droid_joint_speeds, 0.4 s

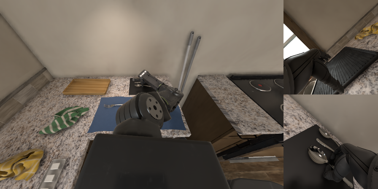R joints -47 41 60 78 33 -57 46, 99 -768 928, 0 0 -100, 2 -100 0, 11, tips 15 23 91, 15 56 92, 6 37 62, -8 34 55, -18 33 50. L joints -23 41 -10 142 -14 -52 50, 418 229 1023, 53 -1 -85, -85 0 -53, 81, tips 13 10 103, 18 -89 104, 3 -90 105, -11 -90 102, -24 -88 86. Torso joints 841. Base. Head -86 46. Camera 56 -82 1512, 5 -69 -72, -100 -7 0

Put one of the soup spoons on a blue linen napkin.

[0.01, 0.00, -0.01, -0.01, -0.01, 0.01, 0.00, 0.87, 0.000, 0.000, 0.000, 0.000, 0.000, 0.000, 0.000, 0.000, 0.000, 0.000, 0.000, 0.000, 0.000, 0.000, 0.000, 0.00, 0.00, 0.00, 0.00, 0.00, 0.00, 0.00, 0.00, 0.000, 0.000, 0.000, 0.000, 0.000, 0.000, 0.000, 0.000, 0.000, 0.000, 0.000, 0.000, 0.000, 0.000, 0.000, 0.000, 0.000, 0.000, 0.000, 0.00, 0.00]
